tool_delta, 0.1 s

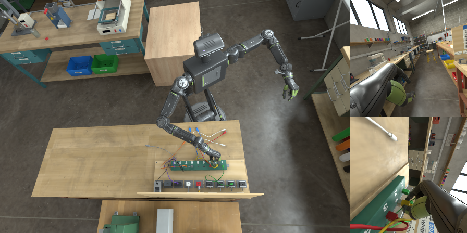R 94 1409 284, 9 60 -80, 99 4 14, 3, tips 17 35 124, 17 60 126, 7 45 63, -10 43 56, -22 42 50. L 628 1265 712, -19 78 -59, -42 48 77, 13, tips 15 -27 124, 15 -67 125, 7 -44 74, -10 -41 66, -21 -39 59. Base. Camera 1492, -13 89 44, 99 15 0

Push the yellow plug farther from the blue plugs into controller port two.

R501500500501501508497t501515495i501485495m500500500r500500501l500500500 L500500500500500500501t500500500m500500499r500500500l500500500 B500500500
